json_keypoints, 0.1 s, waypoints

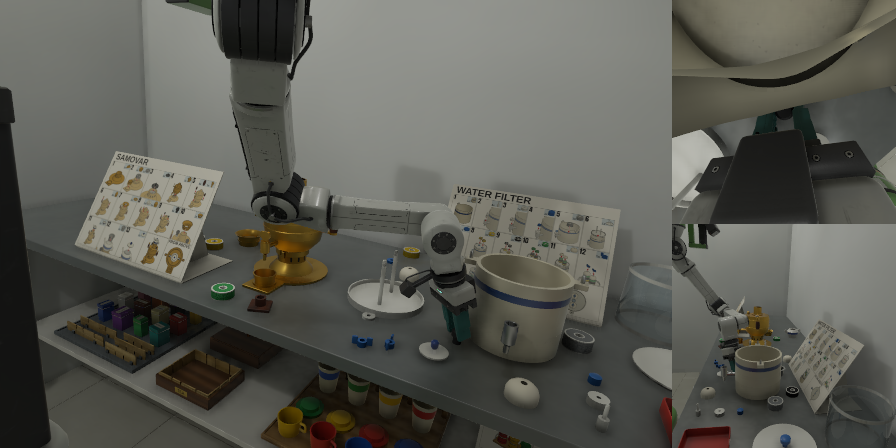R 664 -282 32, 24 -24 -94, -70 -71 0, 26. Base. Camera -165 -381 469, 86 42 -28, 46 -88 9
{"arm": {"points": [635.1, -252.4, 145.0, 680.4, -265.6, 32.3, 648.2, -298.0, 32.4]}, "base": [0.0, 0.0, 0.000]}

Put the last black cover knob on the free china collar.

{"arm": {"points": [635.0, -253.5, 159.4, 671.5, -274.7, 46.6, 657.4, -288.9, 46.5]}, "base": [0.1, 0.7, 0.000]}
